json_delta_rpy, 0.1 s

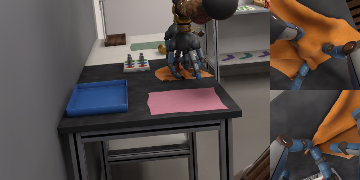R 450 -306 833, 14 0 -99, 96 25 13, 0, tips 0 -21 176, 115 0 177, 0 -2 173, -116 0 177. L 434 -120 819, 1 1 -100, -98 -21 -2, 50, tips 0 36 179, 146 0 158, 0 -33 179, -145 0 158. Base. Camera 644 1527 1255, 1 -96 -28, -100 2 -9

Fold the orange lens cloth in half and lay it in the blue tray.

{"left": {"position": {"x": 1.7, "y": 0.0, "z": 0.3}, "grip": 0.17, "thumb": {"thumb_x": 0.0, "thumb_y": -1.4, "thumb_z": 0.8}, "middle": {"middle_x": 0.0, "middle_y": 1.3, "middle_z": 0.2}}}
